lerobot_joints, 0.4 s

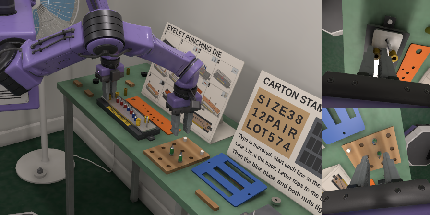R joints 133 32 27 94 -31 -68 -52, 540 -261 128, 0 0 -100, -98 -18 0, 30. L joints 143 -1 21 123 -23 -29 -18, 392 125 54, 0 0 -100, 94 34 0, 15. Torso joints 707. Base. Camera 80 -1436 902, 28 83 -49, 96 -27 8
{"right_j1.pos": 133.2, "right_j2.pos": 31.6, "right_j3.pos": 26.8, "right_j4.pos": 94.1, "right_j5.pos": -31.3, "right_j6.pos": -68.0, "right_j7.pos": -52.0, "right_grip.pos": 32, "left_j1.pos": 142.6, "left_j2.pos": -0.9, "left_j3.pos": 21.4, "left_j4.pos": 122.7, "left_j5.pos": -22.5, "left_j6.pos": -28.7, "left_j7.pos": -17.6, "left_grip.pos": 16, "t1.pos": 707.3, "forward.pos": 0.0, "left.pos": 0.0, "turn_left.pos": 0.0}

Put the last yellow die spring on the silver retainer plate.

{"right_j1.pos": 133.2, "right_j2.pos": 31.6, "right_j3.pos": 26.8, "right_j4.pos": 94.1, "right_j5.pos": -31.2, "right_j6.pos": -68.0, "right_j7.pos": -52.0, "right_grip.pos": 32, "left_j1.pos": 142.1, "left_j2.pos": -1.2, "left_j3.pos": 21.1, "left_j4.pos": 122.7, "left_j5.pos": -22.9, "left_j6.pos": -27.9, "left_j7.pos": -17.6, "left_grip.pos": 26, "t1.pos": 707.3, "forward.pos": -0.1, "left.pos": 0.0, "turn_left.pos": 0.0}
